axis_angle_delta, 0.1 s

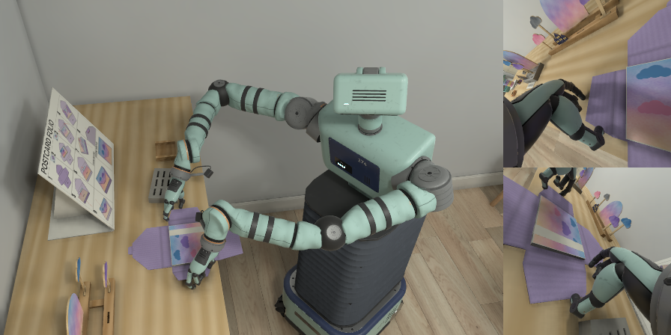R 582 -329 811, 13 5 -99, 93 34 14, 39, tips 13 4 97, 13 75 97, 5 37 62. L 664 -85 812, -13 -3 -99, -96 -23 14, 39, tips 13 -4 97, 13 -74 97, 5 -36 63. Base. Camera 1108 555 1911, -52 -54 -67, -73 68 3

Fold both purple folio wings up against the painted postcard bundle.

right position: -0.3 -0.1 0.0; gripper: 3.9; thumb: 0.0 0.0 -0.1; index: 0.0 0.0 0.0; middle: 0.0 0.0 0.0
left position: -0.1 -0.6 1.4; rotation: 0.27 -0.96 0.00 1.0; gripper: 3.9; thumb: -0.1 0.0 -0.1; index: 0.0 0.0 0.0; middle: 0.0 0.0 0.0
